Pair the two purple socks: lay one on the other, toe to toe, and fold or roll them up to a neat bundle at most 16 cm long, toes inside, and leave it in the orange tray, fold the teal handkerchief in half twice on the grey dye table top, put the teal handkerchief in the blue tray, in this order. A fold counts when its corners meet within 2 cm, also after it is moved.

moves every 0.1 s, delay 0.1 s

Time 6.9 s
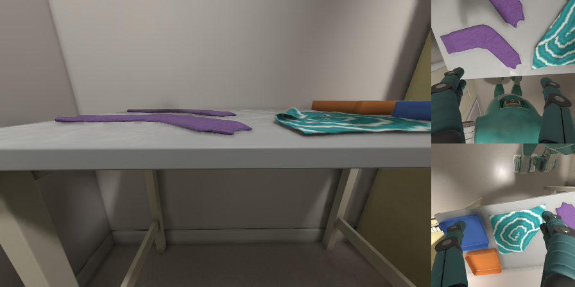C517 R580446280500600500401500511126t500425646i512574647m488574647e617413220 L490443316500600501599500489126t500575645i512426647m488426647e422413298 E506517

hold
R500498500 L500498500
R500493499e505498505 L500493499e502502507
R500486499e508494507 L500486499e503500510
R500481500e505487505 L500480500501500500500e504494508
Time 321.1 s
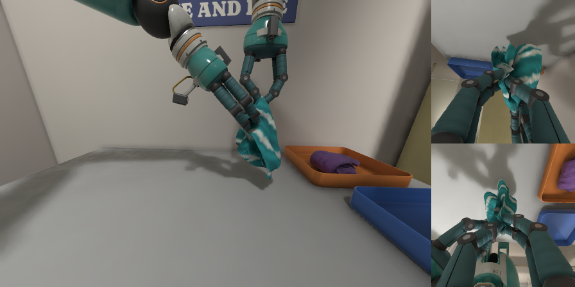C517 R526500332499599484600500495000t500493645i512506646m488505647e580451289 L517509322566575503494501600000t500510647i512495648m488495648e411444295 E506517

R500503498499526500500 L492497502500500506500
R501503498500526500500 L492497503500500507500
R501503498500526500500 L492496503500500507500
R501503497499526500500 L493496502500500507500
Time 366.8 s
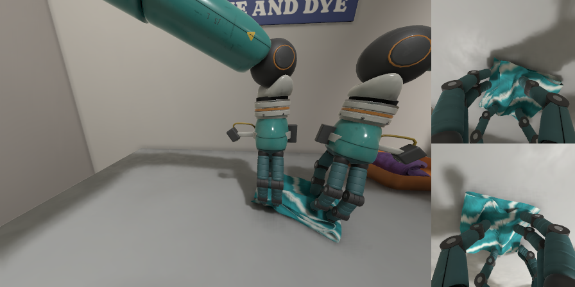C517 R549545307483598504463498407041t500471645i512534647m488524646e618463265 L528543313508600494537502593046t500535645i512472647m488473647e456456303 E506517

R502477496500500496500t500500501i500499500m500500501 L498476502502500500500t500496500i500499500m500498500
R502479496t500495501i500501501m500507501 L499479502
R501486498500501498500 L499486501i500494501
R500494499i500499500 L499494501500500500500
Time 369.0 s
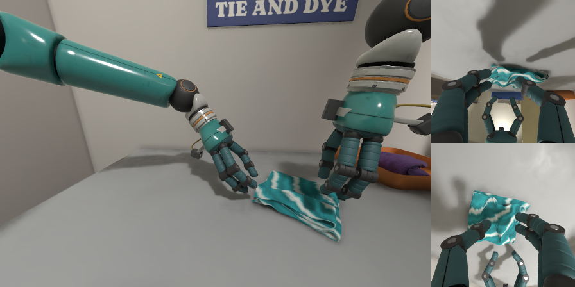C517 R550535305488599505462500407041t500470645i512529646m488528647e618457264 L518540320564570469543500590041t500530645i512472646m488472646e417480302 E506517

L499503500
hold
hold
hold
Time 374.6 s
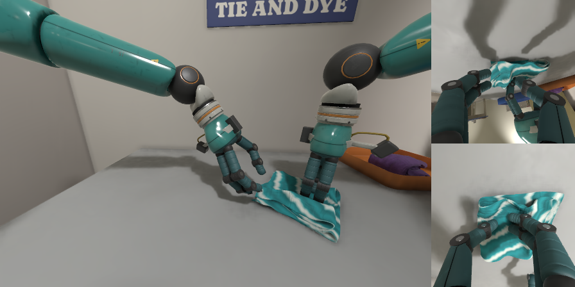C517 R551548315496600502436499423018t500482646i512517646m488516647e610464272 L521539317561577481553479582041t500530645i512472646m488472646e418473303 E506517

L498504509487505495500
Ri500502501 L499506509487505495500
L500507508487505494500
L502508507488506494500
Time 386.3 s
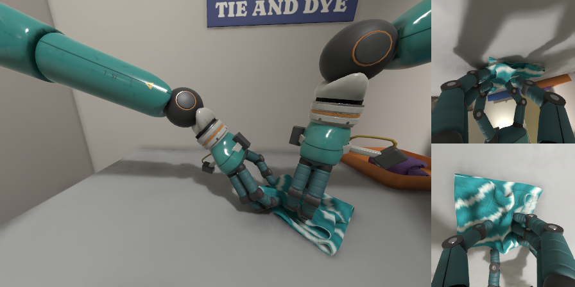C517 R539546305493600506436500423036t500473645i512526646m488525646e608463274 L528543313572568490536474589041t500530645i512471647m488472646e417475303 E506517

hold
R501497500 L500499500
R501493500 L499498501
R499489501500501500500 L498496502499502500500
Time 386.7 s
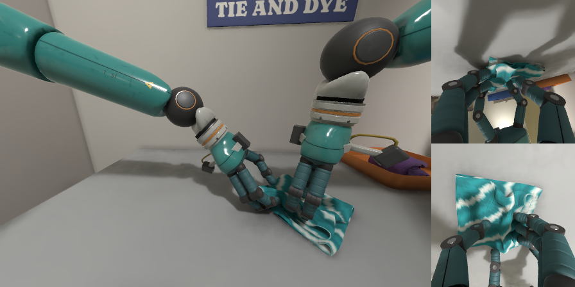C517 R540545305494600506436500423042t500470645i512528646m488529647e609463274 L528543313572568490536474589041t500530645i512471647m488472646e417475303 E506517

R498488501499502500500 L497495503499505501500i500501499
R498491502499504499500 L496496505498509501500
R497495502498505498500 L497498506496513501500
R496498503498506498500 L497499506495516501500
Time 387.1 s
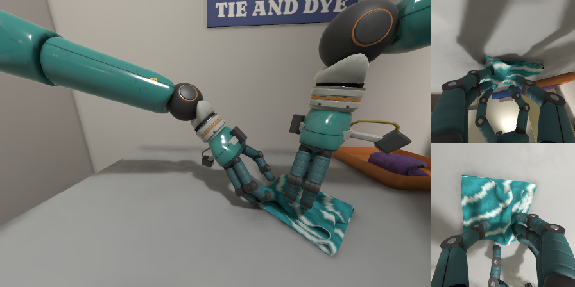C517 R539541306495600505433500426042t500470645i512528646m488529647e608460274 L526541315570569482546477586041t500530645i512472647m488472646e417478302 E506517

R496499503498507498500 L498499506494517502500
R496500503498508499500 L498500506494517502500
R496500503498507499500t500504500i500496500m500496500 L498500507495517501500t500504500i500495500m500495500
R495500504498506498500t500512500i500489500m500488500 L496501508494516501500
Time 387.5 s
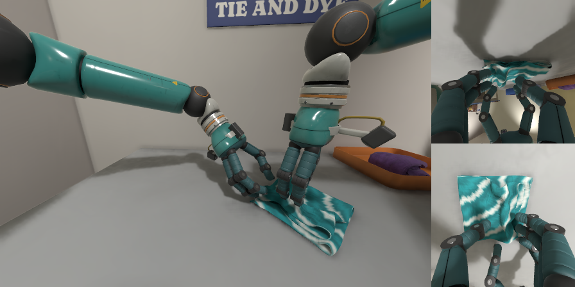C517 R537540307498600502424499435040t500471645i512528646m488528647e604460277 L525541317559568456569486571042t500530645i512471646m488471646e428485303 E506517

R493500506499506498500i500489500 L496501510492514501500t500504500
R491501509499504499500t500504499i500497500m500496499 L495504513490510501500
R490502511499502500500t500502500i500498500m500497500 L494506516489506500500
R491501510t500504499i500498499m500497499 L495506515490502500500
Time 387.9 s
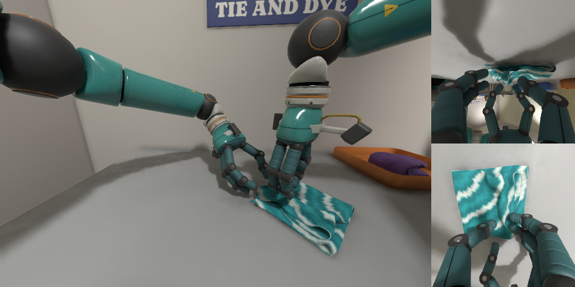C517 R534540310500600500421500439022t500480645i512520646m488519646e600461280 L523542321551562440579494561049t500534645i512467646m488468646e440488304 E506517

R493501508t500500501i500499500m500500501 L496504511493500500500
R495500504t500502500i500498500m500498500 L497502506496500500500
R498500502t500508497i500494498m500494498
Rt500501500i500501500m500499500
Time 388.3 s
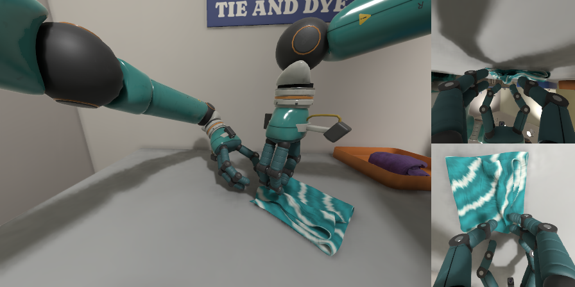C517 R531540313500600500420500440018t500482645i512518646m488517647e597462282 L521543325550555434580500560050t500534645i512467646m488467646e456491301 E506517

Ri500500501
Rm500502501
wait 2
L499500501
hold
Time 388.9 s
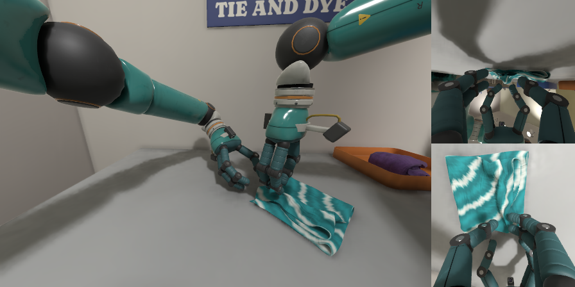C517 R531541313500600500420500439017t500483645i512517647m488516646e597462282 L521543325550556434580500560050t500534645i512467646m488467646e456491301 E506517

L500501501
hold
L500500500
R501499499t500494500i500506500m500506500
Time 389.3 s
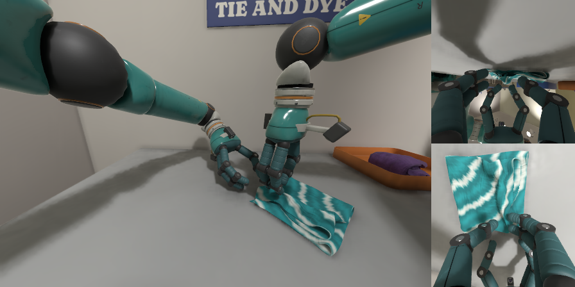C517 R531541313500600500420500439017t500483645i512517647m488516646e597462282 L521543326550556434580500560050t500534645i512467646m488467646e458491300 E506517

R503497496500499500500t500490500i500509500m500510500
R505495494500494499500
R506494493500484499500e505492496
R506494492500473500500e507493495
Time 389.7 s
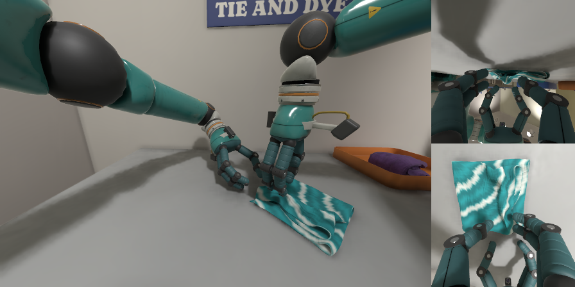C517 R533539311500600500425500434034t500474645i512525647m488525646e598461281 L521543326550556434580500560050t500534645i512467646m488467646e457491301 E506517

R506496493499463500500e507496495
R505499494499456500500e505500497
R504499495499454500500e504499497
R504500494499454499500
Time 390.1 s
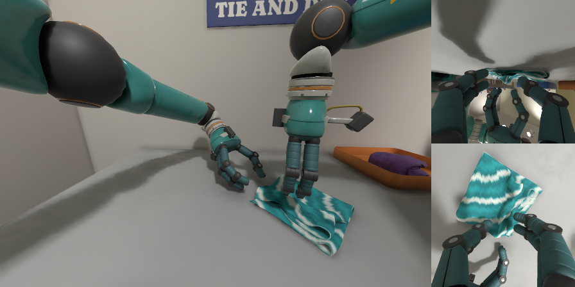C517 R535538308500600499473499404036t500473645i512526647m488526646e601459279 L521543326550556434580500560050t500534645i512467646m488467646e457491301 E506517

R504498495499454499500
R505500494499453500500
R504500496499453500500
R503501497499453499500
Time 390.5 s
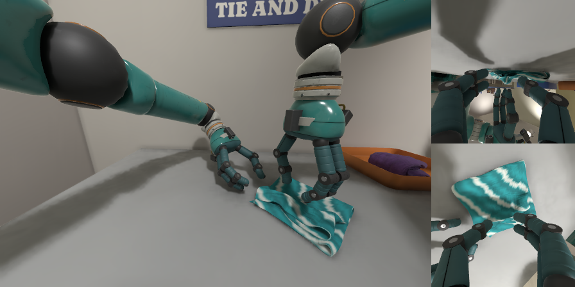C517 R537537306501600498541497409036t500473645i512526647m488526646e603460278 L521544326550556434580500560050t500534645i512467646m488467646e458491300 E506517

R501502498500453499500e499499501
R500503498500454500500
R500504499500453500500
R500504500500453500500
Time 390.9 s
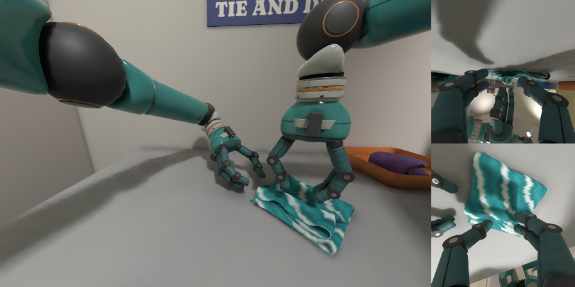C517 R538538305503600499590497457036t500473645i512526647m488526646e603460278 L521543326550556434580500560050t500534645i512467646m488467646e457491301 E506517

R500505500500453500500e499500500
R500505499500454500500e499499500
R500505499501456500500
R500505499500460500500
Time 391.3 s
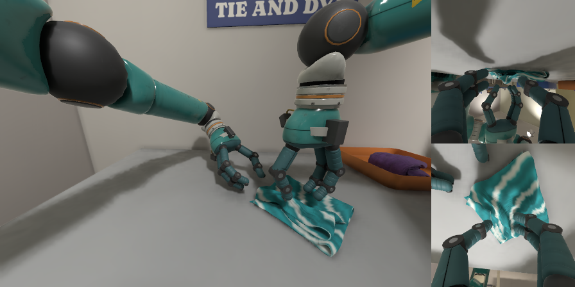C517 R538541305503600501597497525036t500473645i512526647m488526646e603460278 L521544326550556434580500560050t500534645i512467646m488467646e458491300 E506517

R500502500500471500500
R500501501500482500500
R500501500500492500500
hold
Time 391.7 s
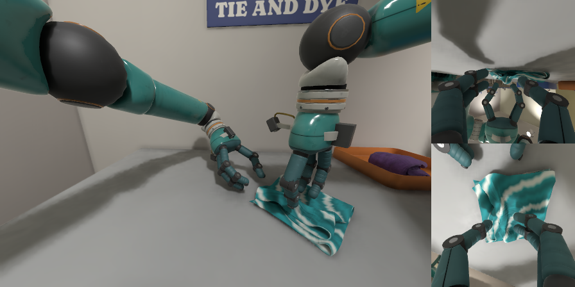C517 R538541305502600502580497560036t500473645i512526647m488526646e603461278 L521543326550556434580500560050t500534645i512467646m488467646e457491301 E506517

R500500500
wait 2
R500503500
R500506501
R500510501500499500500
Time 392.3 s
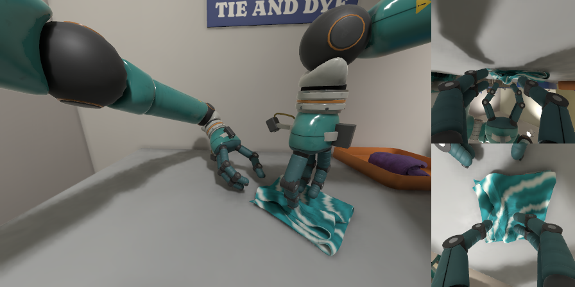C517 R538542305502600502580497560036t500473645i512526647m488526646e603462278 L521543326550556434580500560050t500534645i512467646m488467646e457491300 E506517

R500512501
R500510501
R500506501
hold
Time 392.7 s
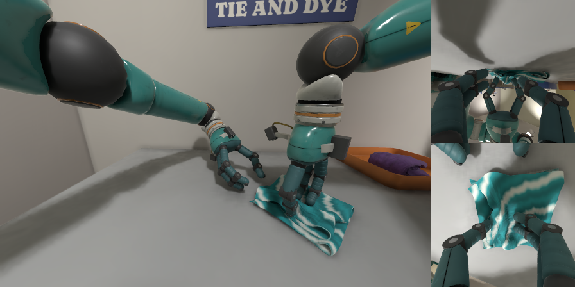C517 R538546305502600502579497561036t500473645i512526647m488526646e603464279 L521543326550556434580500560050t500534645i512467646m488467646e457491300 E506517

R501501500
hold
hold
hold
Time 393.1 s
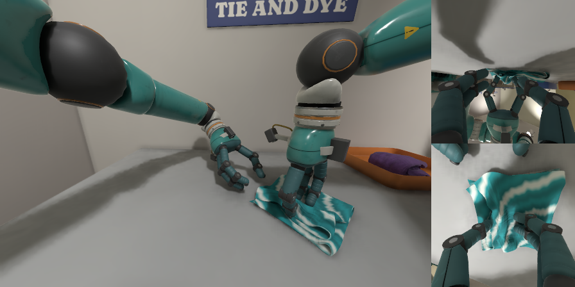C517 R538547306502600502579497561036t500473645i512526647m488526646e603465279 L521543326550556434580500560050t500534645i512467646m488467646e457491300 E506517

R500501500
R500503500
R500504500
R500505500
R500506500
hold
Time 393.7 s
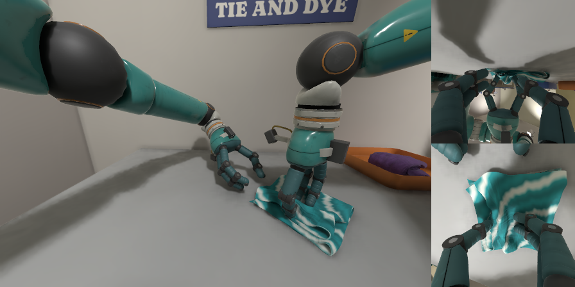C517 R538548306502600502579498561036t500474645i512526647m488526646e603465279 L521543326550556434580500560050t500534645i512467646m488467646e457491301 E506517

Rt500499501
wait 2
R501503501499500501500
R501505501t500498502
R501505500499500501500m500499501
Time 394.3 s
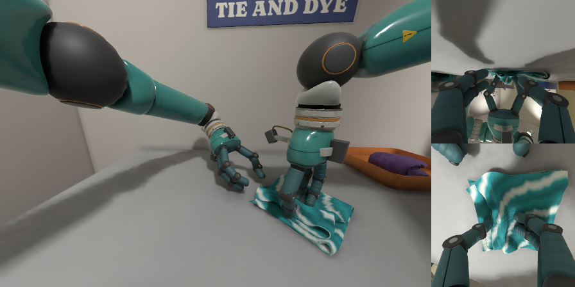C517 R538548306500600501579499561036t500473645i512526647m488526646e603465279 L521544326550556434580500560050t500534645i512467646m488467646e457491301 E506517

Ri500501500
hold
R500506500
hold
R500506500499500501500
R501506500498500503500t500498500
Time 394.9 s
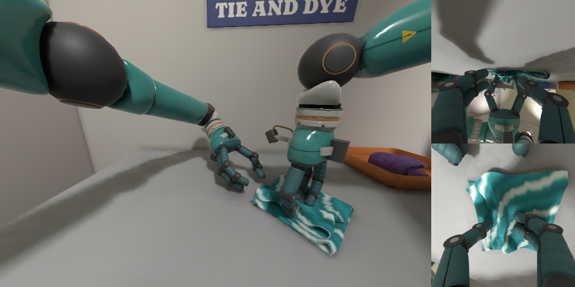C517 R538548306500600500579500561035t500473646i512526646m488525647e604466278 L521543326550556434580500560050t500534645i512467646m488467646e457491301 E506517

hold
R500505500499500501500t500496500i500505501m500504501
R498505498t500496500i500506501m500505501
R497506498t500495500i500508501m500507501
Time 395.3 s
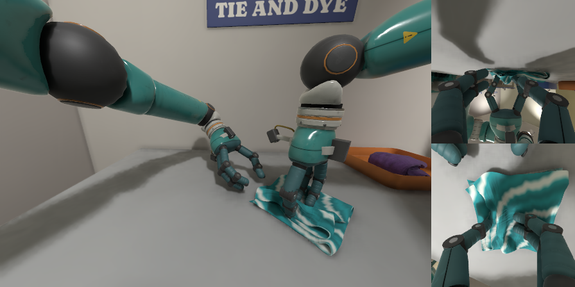C517 R538548306498600498579503561037t500471646i512525646m488525646e604466278 L521544326550556434580500560050t500534645i512467646m488467646e457491301 E506517

R497506497t500494500i500509501m500508501
Rt500494500i500510501m500509501
R498506498499500501500t500493500i500511501m500510501
R498506498t500493500i500512501m500511501
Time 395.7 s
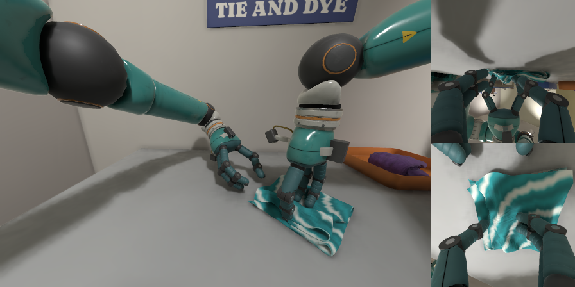C517 R537548305498600499580503561048t500466646i512531646m488531646e604466278 L521543326550556434580500560050t500534645i512467646m488467646e457491301 E506517

R498506498i500513501m500512501
R498505498i500514501m500513501
R499502498t500500499i500512500m500512501
R500499499i500510500
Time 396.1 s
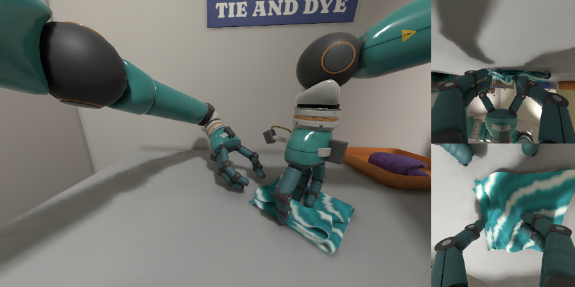C517 R536548304498600499580503560063t500459646i512539646m488539646e603466279 L521543326550556434580500560050t500534645i512467646m488467646e458491301 E506517

R501496499i500506500
R500494500i500501500m500502500
R500496500i500494500m500496500
Rt500500501i500492500m500493500
